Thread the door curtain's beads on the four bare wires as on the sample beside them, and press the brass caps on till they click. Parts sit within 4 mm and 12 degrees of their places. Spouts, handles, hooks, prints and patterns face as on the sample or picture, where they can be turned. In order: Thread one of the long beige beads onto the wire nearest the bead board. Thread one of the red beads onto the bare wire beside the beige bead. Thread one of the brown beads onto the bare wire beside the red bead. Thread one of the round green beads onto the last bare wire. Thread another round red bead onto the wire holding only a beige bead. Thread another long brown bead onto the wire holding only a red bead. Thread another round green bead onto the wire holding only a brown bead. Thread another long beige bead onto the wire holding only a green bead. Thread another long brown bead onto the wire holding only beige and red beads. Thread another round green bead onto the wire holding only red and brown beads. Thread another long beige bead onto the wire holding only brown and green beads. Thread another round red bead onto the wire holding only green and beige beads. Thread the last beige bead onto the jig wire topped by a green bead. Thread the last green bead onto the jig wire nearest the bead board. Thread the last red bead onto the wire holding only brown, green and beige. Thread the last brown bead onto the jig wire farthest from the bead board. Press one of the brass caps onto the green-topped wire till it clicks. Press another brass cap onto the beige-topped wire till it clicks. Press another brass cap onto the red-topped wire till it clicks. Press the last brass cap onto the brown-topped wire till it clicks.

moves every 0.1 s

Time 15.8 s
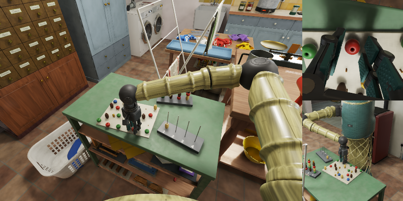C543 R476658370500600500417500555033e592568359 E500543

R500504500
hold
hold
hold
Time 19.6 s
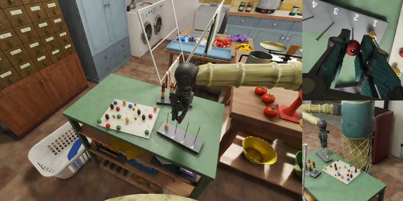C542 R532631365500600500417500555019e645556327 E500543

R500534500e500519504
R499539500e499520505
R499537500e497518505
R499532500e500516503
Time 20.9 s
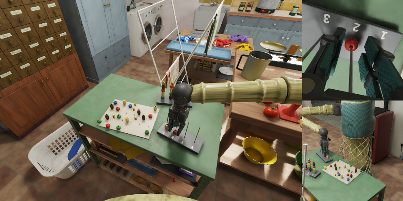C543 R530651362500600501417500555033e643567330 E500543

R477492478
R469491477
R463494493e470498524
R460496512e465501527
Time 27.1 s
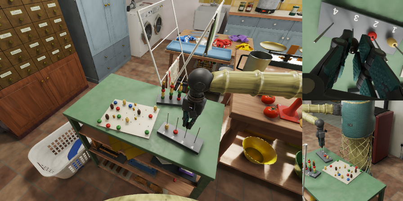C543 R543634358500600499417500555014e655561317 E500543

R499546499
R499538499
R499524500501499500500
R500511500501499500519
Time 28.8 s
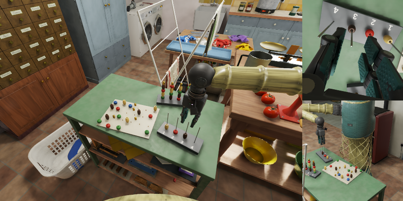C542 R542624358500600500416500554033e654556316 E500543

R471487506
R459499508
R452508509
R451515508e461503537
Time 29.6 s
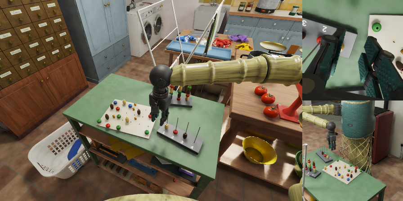C543 R507633364501600500416501554033e624557343 E500543

R467537505
R474538505e474523517
R482531504
R490521502
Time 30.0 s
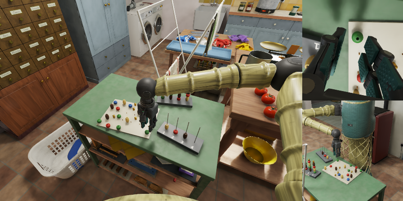C543 R495648366501600499416501554033e611565351 E500543

R496511501501501501500
hold
hold
hold
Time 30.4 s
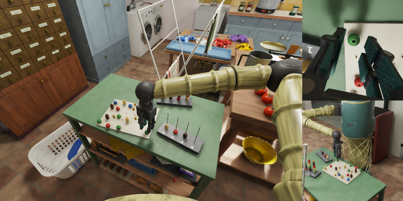C543 R494650366500600500417500555033e610566352 E500543

R499511501
R498522502
R499524502
R499518501
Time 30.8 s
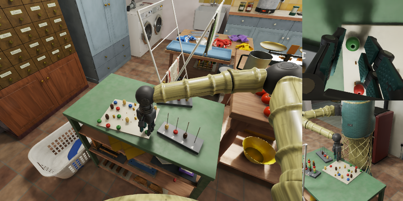C543 R494658367500600500417500555033e609570353 E500543

R500511500e498509501
R500506499e501506500
R500502500e499503500
hold
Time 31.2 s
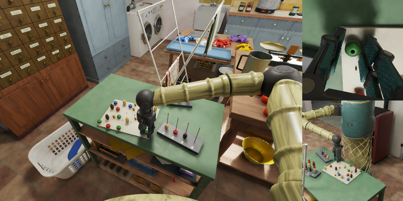C543 R494661367500600500417500555033e609573353 E500543

hold
R500499500500500500484
hold
hold
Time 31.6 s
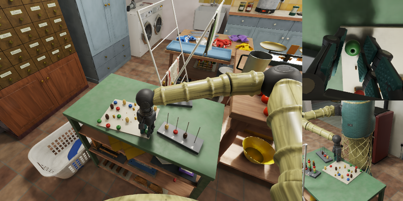C543 R494661367500600500417500555021e609572353 E500543

hold
hold
hold
R500491500
R500481500
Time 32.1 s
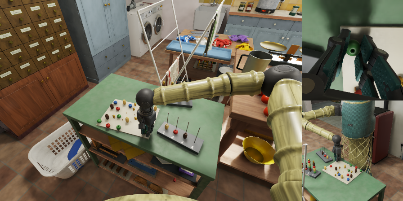C543 R494660367500600500417500555019e609571353 E500543

R503468499
R508460497e511480493
R516456495e520478488
R525458494e527478483
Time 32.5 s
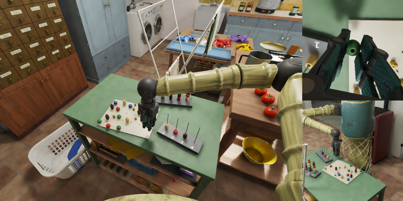C543 R498644366500600501417499555019e615563350 E500543

R532462492e531481479
R537467491e536484475
R541472490e540487471
R544477489e541492468
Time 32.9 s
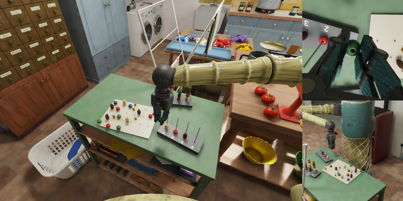C543 R513629362499600501416499555019e630555339 E500543

R547482489e542496465
R548486489e541499463
R549491488e541502460
R549495488e540506458
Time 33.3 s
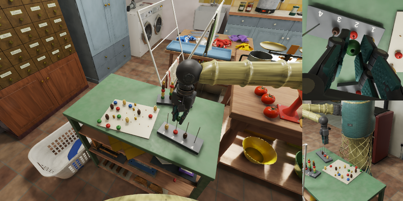C543 R534622358499600501416499555019e649555322 E500543

R548499488
R544502489
R534503492
R523503494
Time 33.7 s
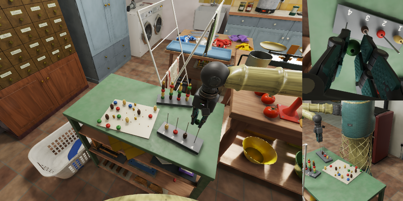C542 R552622353499600501417499555019e663558305 E500543

R511502497
hold
hold
hold
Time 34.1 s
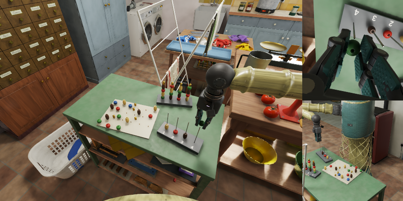C543 R556623352500600500417500555019e665559302 E500543

hold
R497500497
R495501494
R496503494
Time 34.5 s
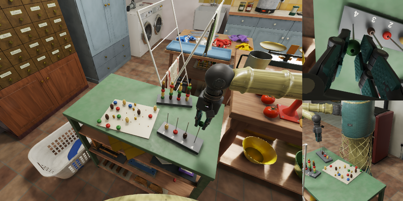C543 R555623351500600500417500555019e664558302 E500543

R498506497
R499508499
R499511500
R499518500
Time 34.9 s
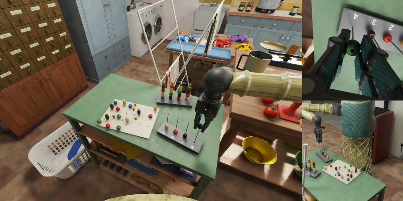C543 R554627350500600500417500555019e664560303 E500543

R499526500e500514503
R500535500500499500500
R500539500
R500537499500500500500
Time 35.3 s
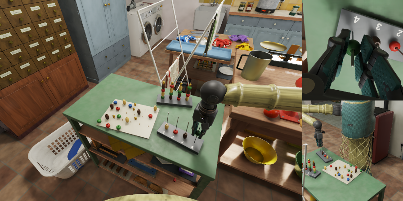C543 R554641350500600500416500554019e664566305 E500543

R499531499
R500520500
R500509500500500500514
R500502500
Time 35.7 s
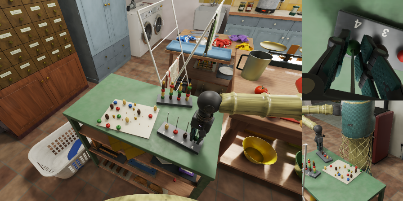C543 R554651350500600500416500555020e663569306 E500543

hold
hold
hold
hold
R504498507500499500500
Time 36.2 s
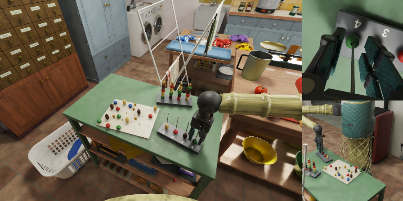C543 R554651350500600500416500555033e663569306 E500543

R508496516500497500500e501502498
R510494528500495500500
R507493536500492500500
R493493540500490500500
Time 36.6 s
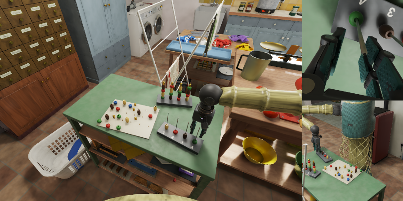C543 R558649361500600499412500548033e662569307 E500543

R477494539501488500500
R465497534501487500500e470498538
R458499529501486500500e464500541
R455500524501485500500e463499539
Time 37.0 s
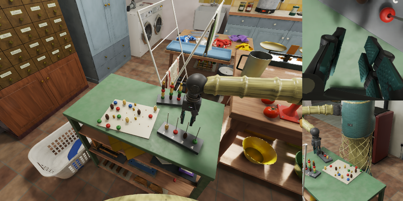C543 R545648377500600499405500530033e650567323 E500543

R453501522501484500500e462499537
R452502519500485500500e461500535
R452502518500485500500e460502533
R452503518501486500500e458503531
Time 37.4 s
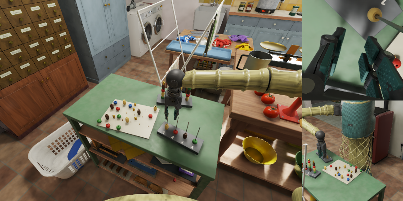C543 R524648386500600499400500507033e632567339 E500543

R452503517501487500500e459503528
R454504516501489500500
R457504516501491501500
R467504514501493501500
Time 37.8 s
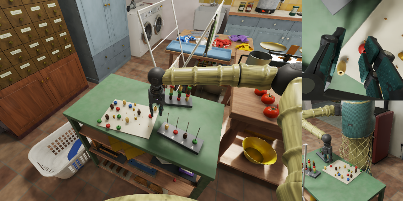C543 R504650393500600500401500490033e614568350 E500543

R479503510501496500500
R490501505
hold
R500499500500500501500
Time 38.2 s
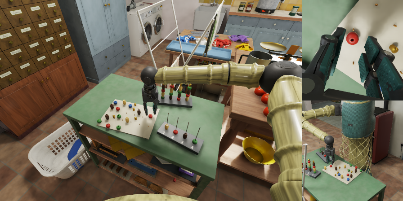C543 R499651396500600500401500486033e608569353 E500543

hold
hold
R500495500500500500540
R500488500500500500540
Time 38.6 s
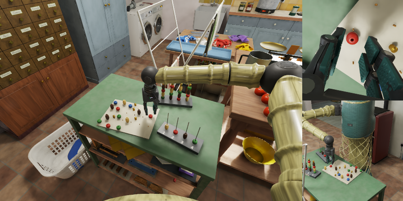C543 R499650396500600500401500486040e608568353 E500543

R500481500500500500540
R500478499500500500540
R500480499500500499538e501494499
R499485500e501495499
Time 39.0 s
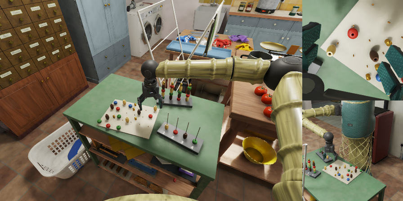C542 R499641396500600500401500486110e609564353 E500543

R499493500
hold
R500500500
hold
hold
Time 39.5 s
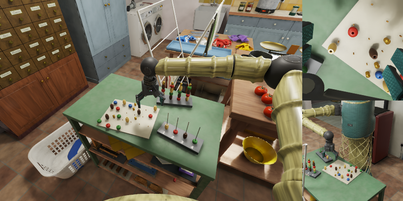C543 R499639396500600500401500486112e609563352 E500543

hold
R500505500500500500460
R500512500500501500460
R499519500500503500460
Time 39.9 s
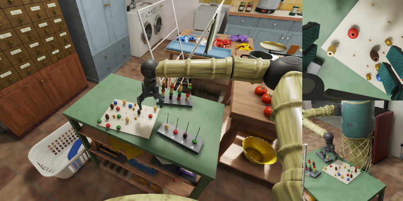C543 R499643396500600500401500487088e609564353 E500543

R499522500500504501460
R500519499500504501460
R501514499500502500473
R500507500
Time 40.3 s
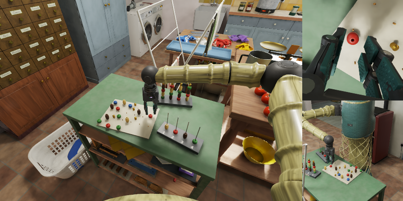C543 R499651396500600500400500491033e608568353 E500543

hold
hold
hold
hold
R500511499
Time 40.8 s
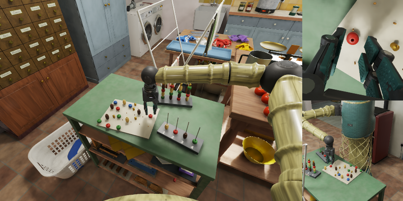C543 R499651396500600500400500491033e608568353 E500543

R500522499500499500500
R500524500e499514501
R500520500501499500500e500513502
R500512499
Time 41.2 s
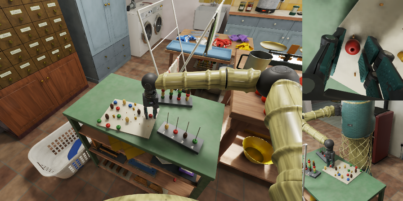C543 R499661396500600500401500490033e608574353 E500543

R500504500
hold
R500501500
R500500500500500500484
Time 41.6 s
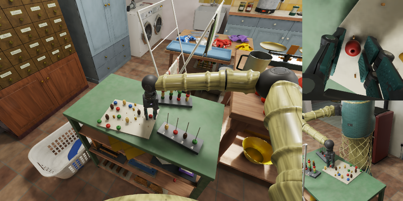C543 R499662396500600500401500490033e608575354 E500543

hold
hold
hold
hold
hold
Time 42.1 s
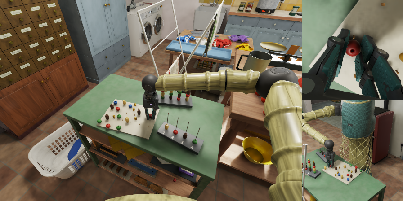C543 R499662396500600500401500490020e608575354 E500543

R500491499
R501480498500501500500
R505466495500505500500
R510457491499510500500
